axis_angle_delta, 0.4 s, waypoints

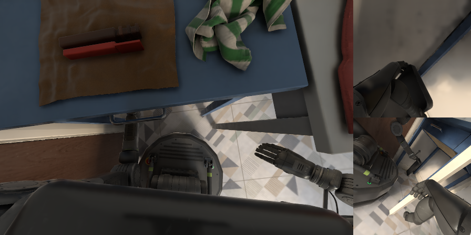R 200 -355 437, 8 19 -98, 38 90 21, 50, tips 15 14 124, 21 79 125, 4 79 125, -13 79 122, -27 82 110. L 552 362 329, 95 -2 -32, -2 -100 -1, 96, tips 16 26 116, 21 -117 117, 5 -116 120, -12 -115 118, -29 -110 98. Base. Head 5 55. Camera 302 5 970, 7 5 -100, 7 -100 -5

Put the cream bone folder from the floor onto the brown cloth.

right position: 0.0 0.0 0.0; rotation: -0.31 0.08 -0.95 0.7; thumb: 0.0 0.0 0.0; index: 0.0 0.0 0.0; middle: 0.0 0.0 0.0; ring: 0.0 0.0 0.0; little: 0.0 0.0 0.0
left position: 0.4 -0.6 0.7; rotation: -0.01 -0.62 -0.78 0.1; thumb: -0.3 -1.7 0.6; index: 0.0 2.2 0.7; middle: 0.0 1.4 0.2; ring: 0.1 1.2 0.4; little: 0.0 0.0 0.0
base: 0.0 0.0 0.0
